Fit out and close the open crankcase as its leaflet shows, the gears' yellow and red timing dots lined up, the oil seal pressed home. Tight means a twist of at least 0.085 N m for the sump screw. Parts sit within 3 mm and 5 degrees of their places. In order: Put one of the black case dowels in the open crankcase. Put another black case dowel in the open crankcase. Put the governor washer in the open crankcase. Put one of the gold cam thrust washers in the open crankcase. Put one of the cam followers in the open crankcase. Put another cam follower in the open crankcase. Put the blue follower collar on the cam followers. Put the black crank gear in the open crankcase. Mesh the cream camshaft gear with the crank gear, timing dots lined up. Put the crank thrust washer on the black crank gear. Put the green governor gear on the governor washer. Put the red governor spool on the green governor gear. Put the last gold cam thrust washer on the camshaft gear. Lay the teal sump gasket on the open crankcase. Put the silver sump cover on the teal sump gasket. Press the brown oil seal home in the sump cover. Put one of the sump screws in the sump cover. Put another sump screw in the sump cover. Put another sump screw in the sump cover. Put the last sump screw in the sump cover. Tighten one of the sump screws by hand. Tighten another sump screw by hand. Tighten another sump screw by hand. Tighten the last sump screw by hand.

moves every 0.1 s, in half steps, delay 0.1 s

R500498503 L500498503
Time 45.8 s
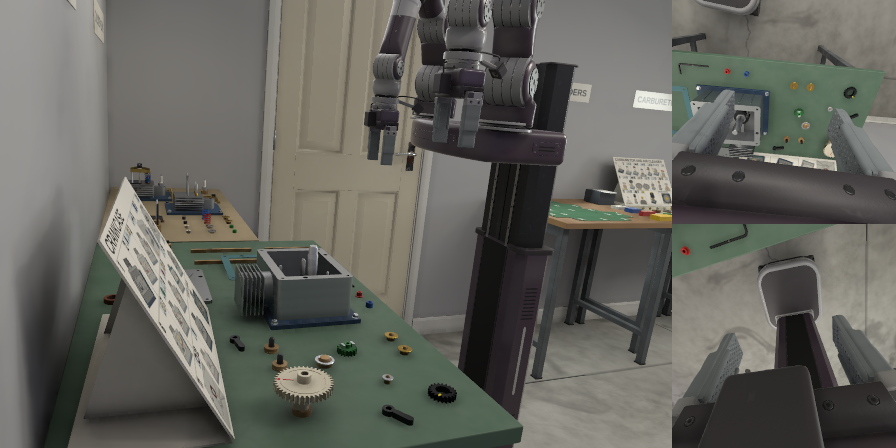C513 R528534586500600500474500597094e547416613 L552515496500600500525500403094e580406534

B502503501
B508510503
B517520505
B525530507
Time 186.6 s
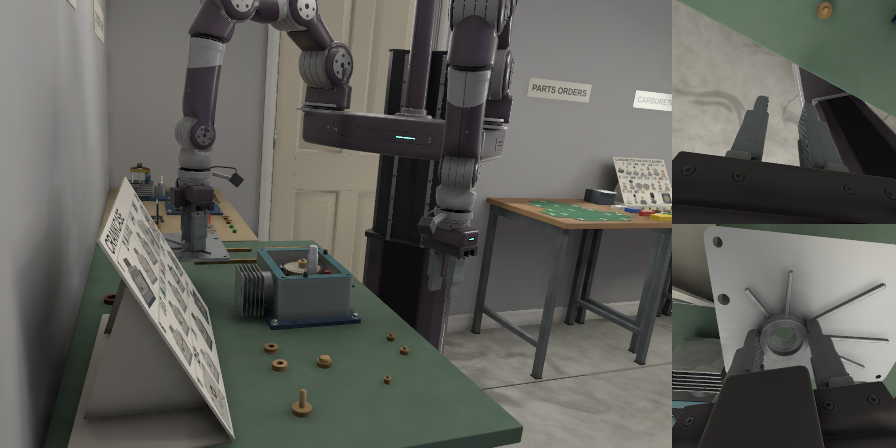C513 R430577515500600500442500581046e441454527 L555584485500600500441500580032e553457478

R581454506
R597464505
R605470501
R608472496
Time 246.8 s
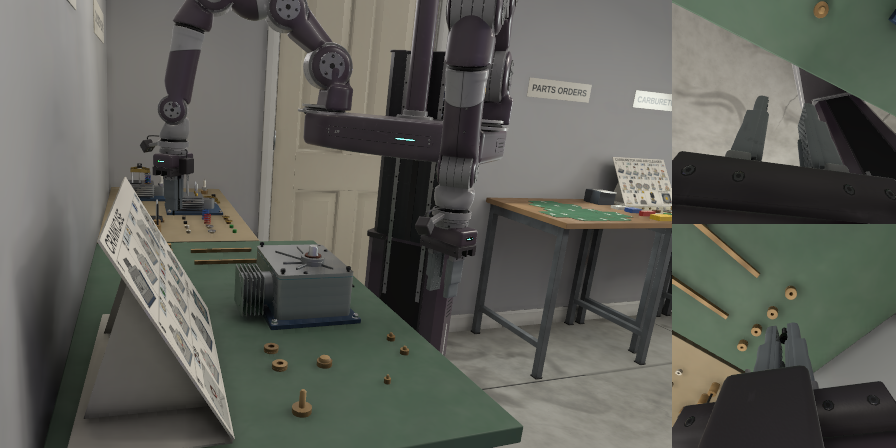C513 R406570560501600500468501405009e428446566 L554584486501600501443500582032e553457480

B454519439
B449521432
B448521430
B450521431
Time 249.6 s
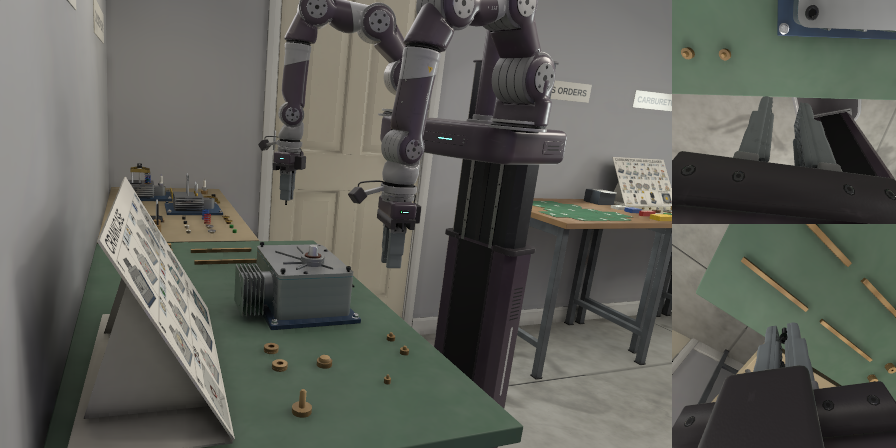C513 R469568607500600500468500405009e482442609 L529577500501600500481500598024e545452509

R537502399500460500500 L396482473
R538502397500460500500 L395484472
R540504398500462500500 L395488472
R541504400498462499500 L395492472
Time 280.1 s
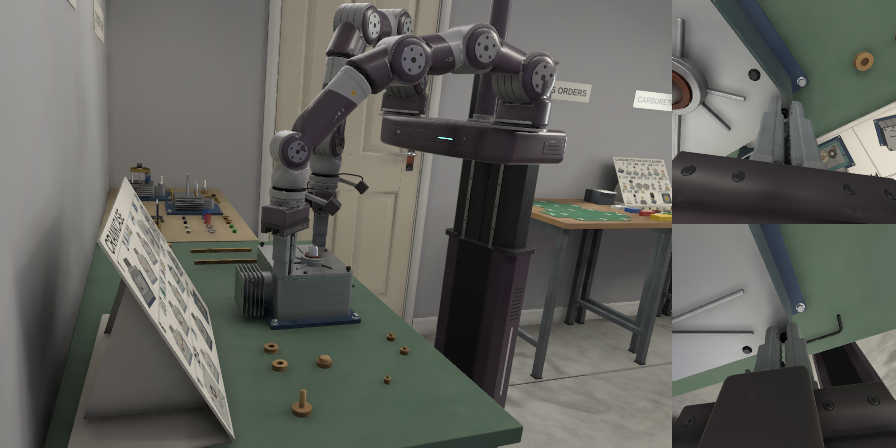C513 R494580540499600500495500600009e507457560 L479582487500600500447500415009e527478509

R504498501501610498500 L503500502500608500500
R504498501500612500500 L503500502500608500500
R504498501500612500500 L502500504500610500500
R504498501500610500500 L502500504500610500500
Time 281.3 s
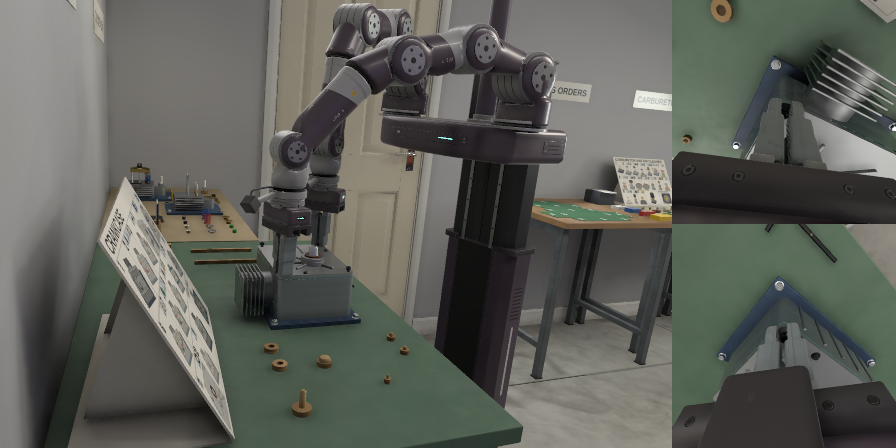C513 R494580540500600500594500467009e507457560 L479582487500600500440500580009e527478508

R503498502500500500508 L503500502500500500508
hold
L502498501500498500500
R500500500500492500500 L502498501500490500500
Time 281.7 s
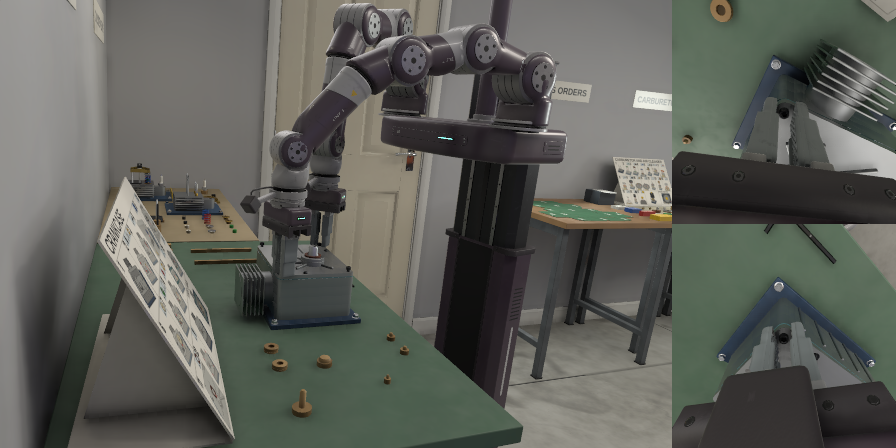C513 R494580540500600500594500467017e507457560 L479582487500600500440500580017e527478508

R500500500500452500500 L500498503500454500500
R502498501500412500500 L502498501500414500500
R502498501500392500500 L502498501500394500500
R502498501500390500500 L502498501500390500500
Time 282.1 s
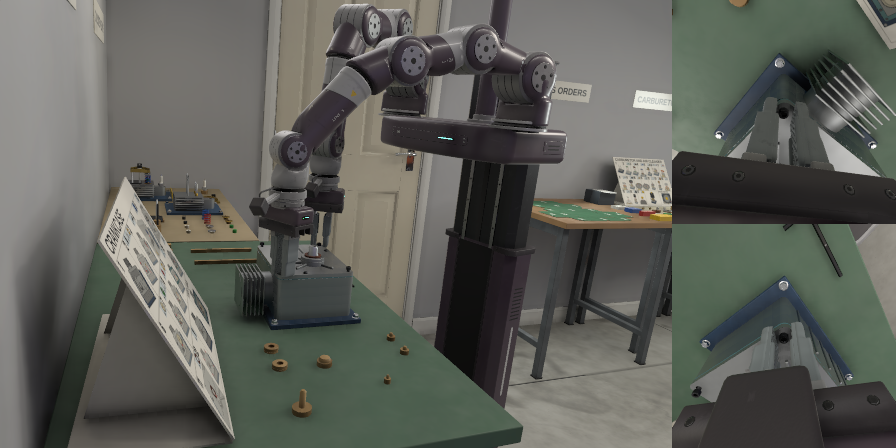C513 R494580540500600500599500510017e507457559 L479582487500600500412500547017e527478508

R502498501498390499500 L502498501500390500500
R502498501498390499500 L503498502500390500500
R500498503500390500500 L502498504500390500500
R500498503500388500500 L500498503500390500500
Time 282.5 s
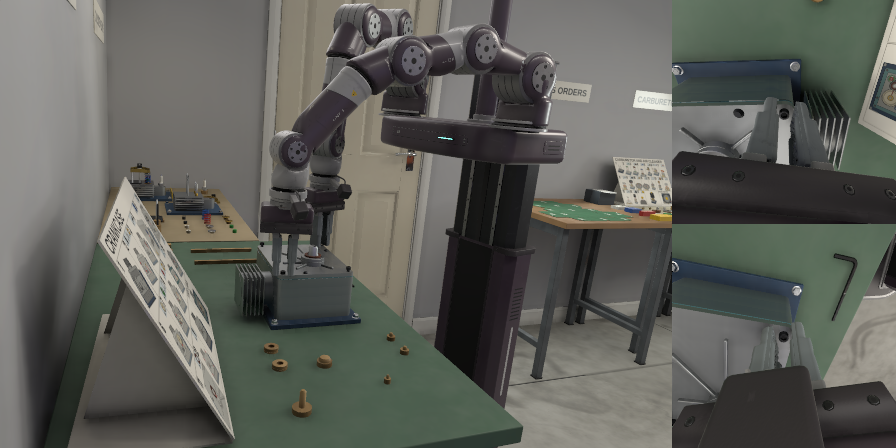C513 R494580540500600500567500574017e507457560 L479582487500600500403500477017e527478508

R502498501500390500500 L502498501500390500500
R502498501498390499500 L502498501500390500500
R502498501498390499500 L502498501500392500500
R502498501500390500500 L500498503500390500500
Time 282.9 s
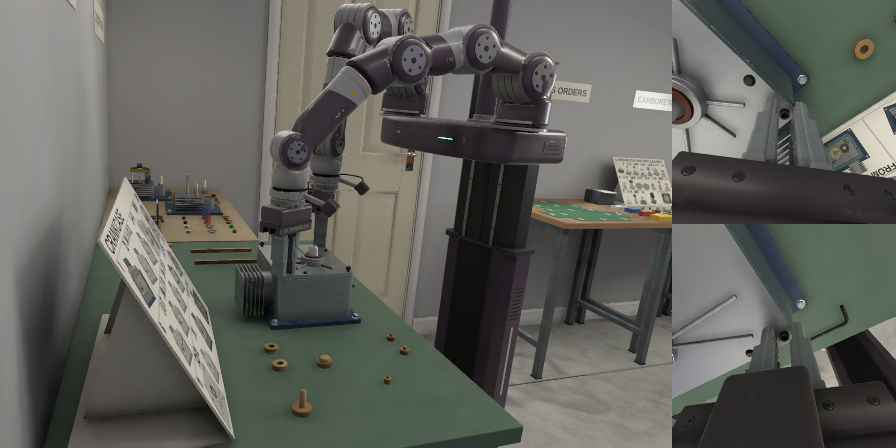C513 R494580540500600500490500600017e507457560 L479582487500600500452500412017e527478508

R502498501500390500500 L500498503500390500500
R502498501500390500500 L502498501500392500500
R500498503500390500500 L502498501500392500500
R500498503500390500500 L502498501500390500500
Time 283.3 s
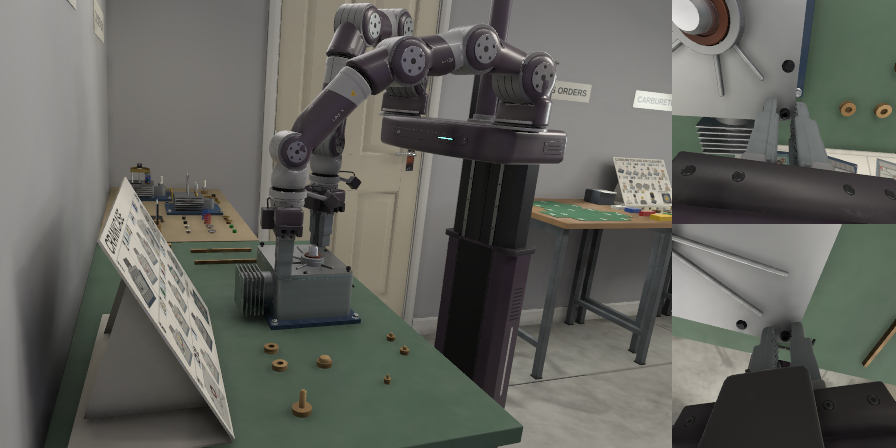C513 R494580540500600500420500560017e507457560 L479582487500600500531500405017e527478509

R502498501500390500500 L502498501500390500500
R503498502500390500500 L503498502499390502500
R503498502500390500500 L503498502499392502500
R502500501500390500500 L502498501500392500500
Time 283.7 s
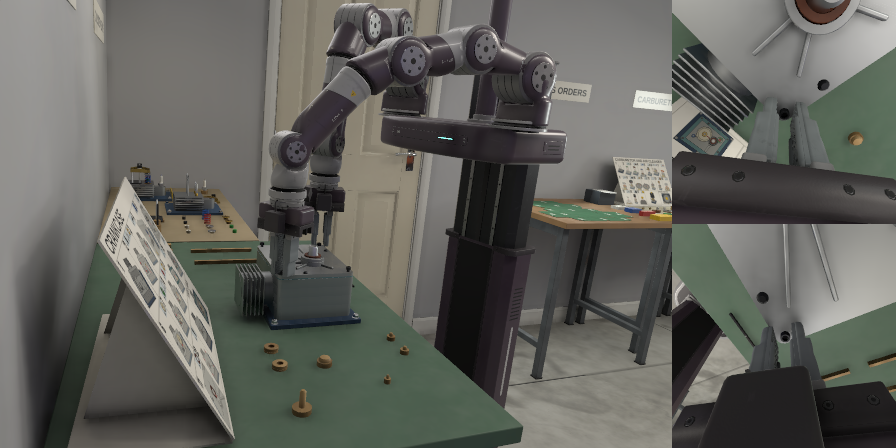C513 R494580540500600500402500481017e507457560 L479582487500600500591500459017e527478509

R502500501500390500500 L502498501502390501500
R500498503500388500500 L502496501500390500500
R500498503498390499500 L502496501500390500500
R502498501498390499500 L500498503500390500500
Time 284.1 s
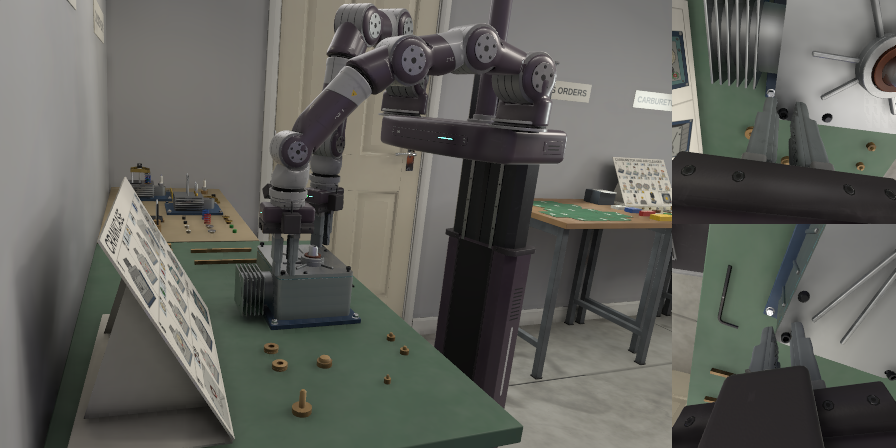C513 R494580540500600500458500409017e507457560 L479582487500600500587500548017e527478508

R502498501500390500500 L502498501500392500500
R502498501500390500500 L502498501499392502500
R502498501500390500500 L502498501499390502500
R502498501500398500500 L503498502500398500500
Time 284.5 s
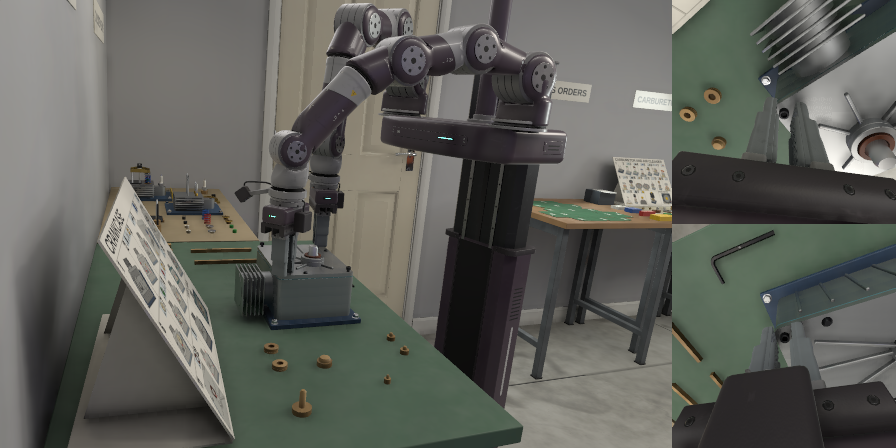C513 R494580540500600500538500408017e507457560 L479582487500600500524500597017e527478509

R502498501498436499500 L503498502500436500500
R500498503498478499500 L502498501500478500500
R500498503500496500500
R502498501500500500484 L500498503500500500484
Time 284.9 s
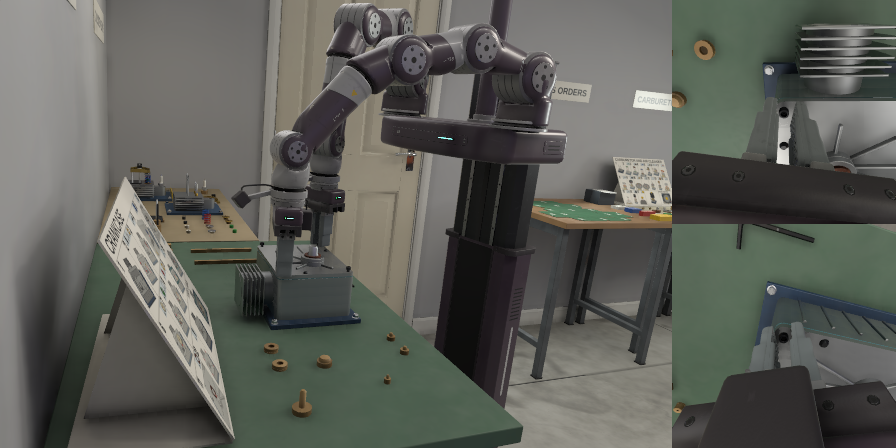C513 R494580540500600500571500429017e507457560 L479582487500600500485500599017e527478508

hold
hold
hold
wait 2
R502498501500546500500 L503498502500546500500
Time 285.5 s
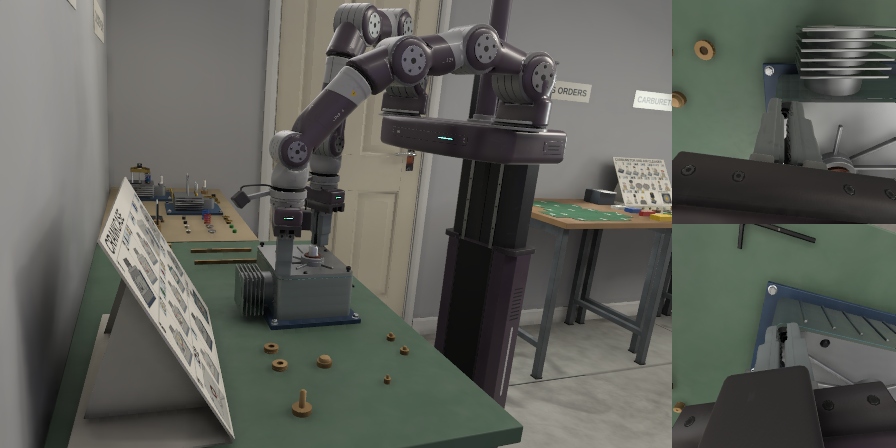C513 R494580540500600500571500430009e507457560 L479582487500600500485500599009e527478508

R502500501500592500500 L503498502500592500500
R502500501502610501500 L503498502500608500500
R502500501502612501500 L503498502500610500500
R502500501500610503500 L503498502500610500500
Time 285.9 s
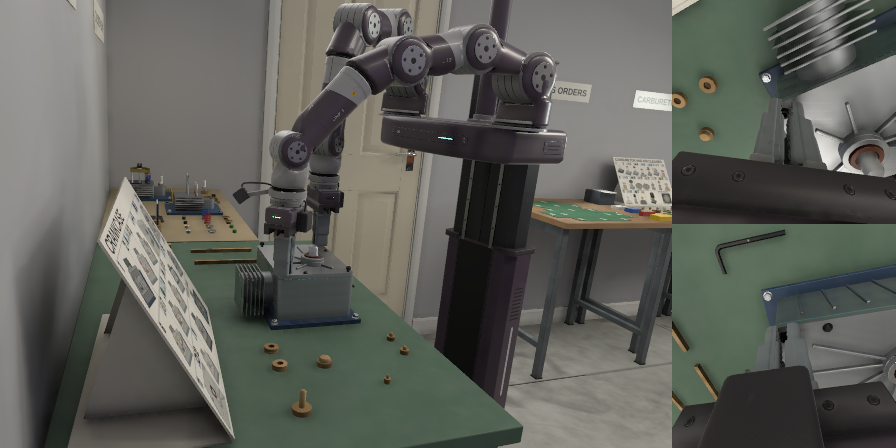C513 R494580540501600500524500403009e507457560 L479582487500600500538500593009e527478508

R500500503500610503500 L503498502500610500500
R500500503500610500500 L503498502500610500500
R500500503500612500500 L503498502500610500500
R502500504500612500500 L503498502500610500500
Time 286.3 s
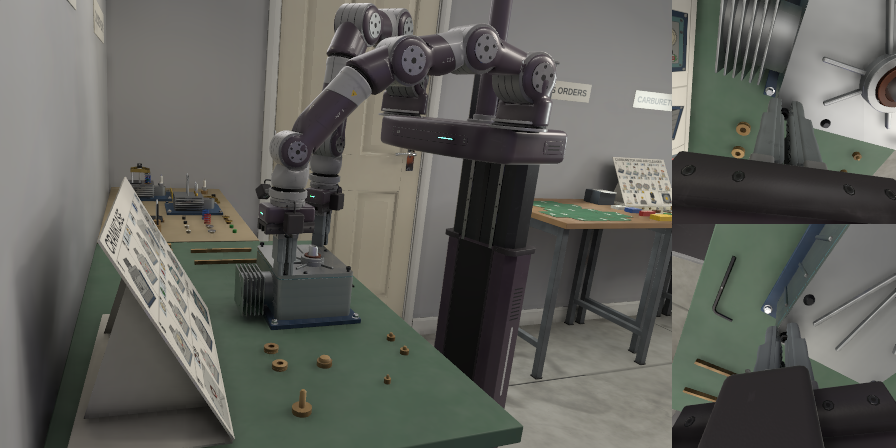C513 R494580540500600500445500417009e507457560 L479582487500600500594500535009e527478508

R502500504502610501500 L503498502500610500500
R502500504502610501500 L503498502500610500500
R502500504500612500500 L503498502500610500500
R504500505500610500500 L503498502497610500500
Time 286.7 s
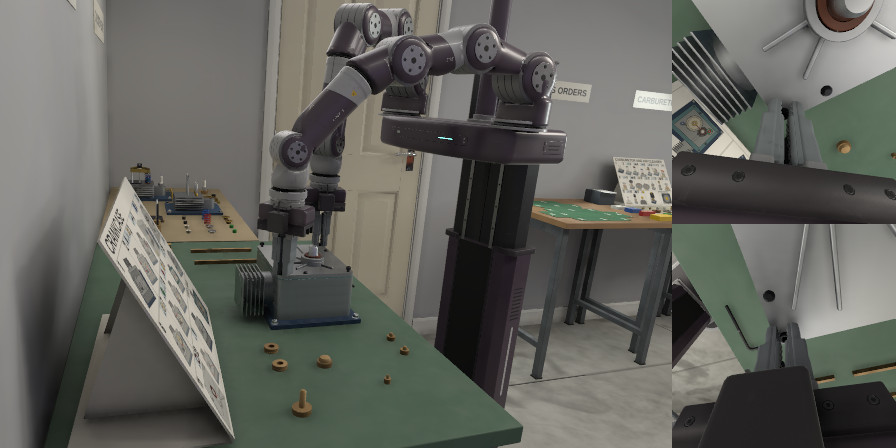C513 R494580540500600500400500496009e507457560 L479582487500600500584500446009e527478508

R504500505501610498500 L502498501497610500500
R504500505501612498500 L502498501500610500500
R505500503500612500500 L500498503500610500500
R505500503500610500500 L500498503500610500500
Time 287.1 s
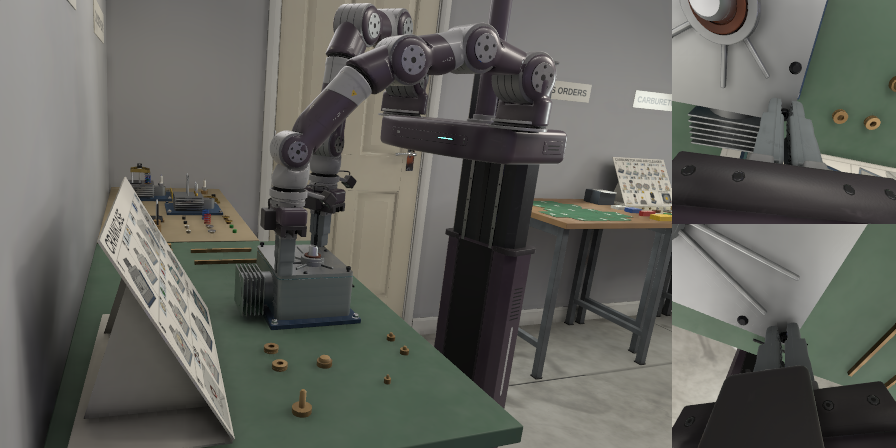C513 R494580540500600500423500564009e507457560 L479582487500600500527500404009e527478508

R505500503501610498500 L502498501500610500500
R503500502501612498500 L503498502500610500500
R503500502500612500500 L503498502499610502500
R502500501500610500500 L500498503499610502500
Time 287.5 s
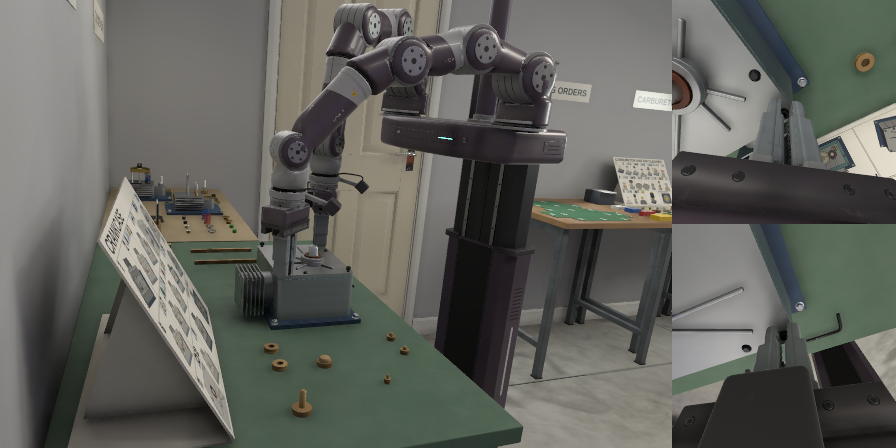C513 R494580540500600500506500600009e507457560 L479582487500600500439500421009e527478508

R500500503502610501500 L500498503498610499500
R500500503502612501500 L502498504498610499500
R502500504499612502500 L503498502500610500500
R503500502499610502500 L503498502500610500500
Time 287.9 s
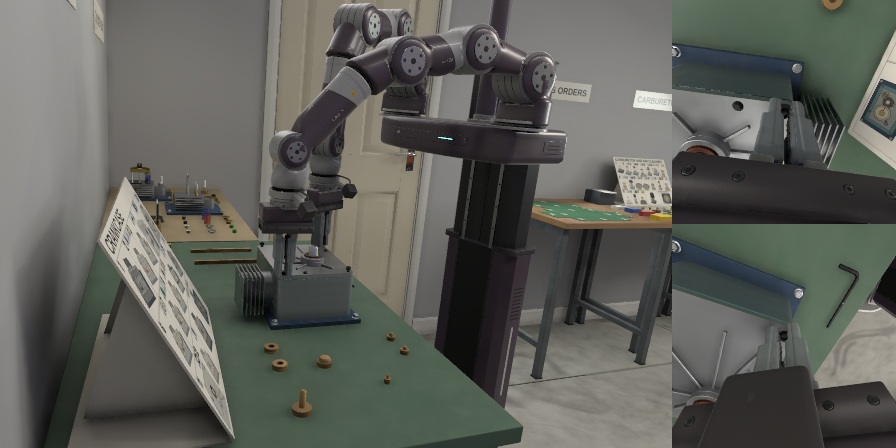C513 R494580540500600500571500571009e507457560 L479582487500600500402500481009e527478509

R503500502502610501500 L502498501500610500500
R503500502502612501500 L502500501500610500500
R503500502500604500500 L502500501499602502500
R503500502500566500500 L502500501499566502500
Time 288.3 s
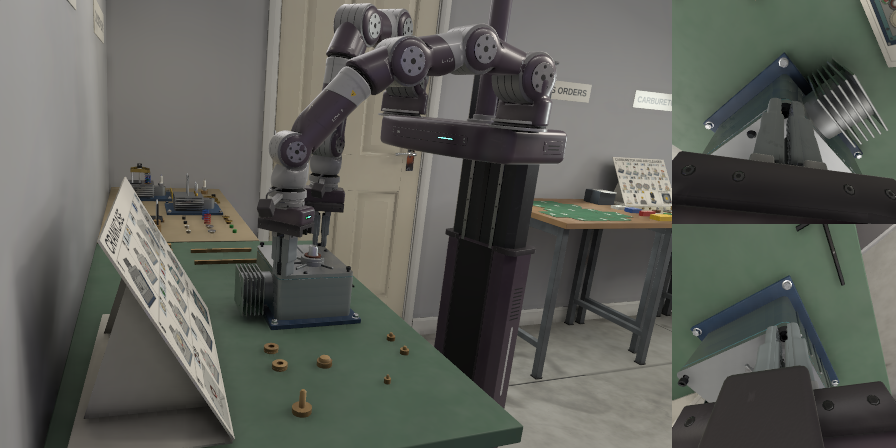C513 R494580540499600500600501496009e507457559 L479582487500600500419500559009e527478508

hold
L502500501500504500500
hold
R503500502501500498513 L500500503500500500513
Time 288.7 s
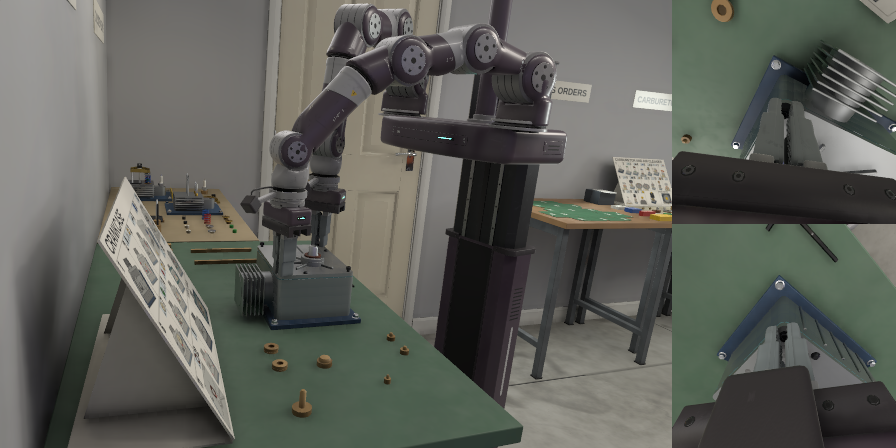C513 R494580540499600500594501467009e507457560 L479582487500600500440500580009e527478509

hold
R502498501
hold
R500496500 L502496501
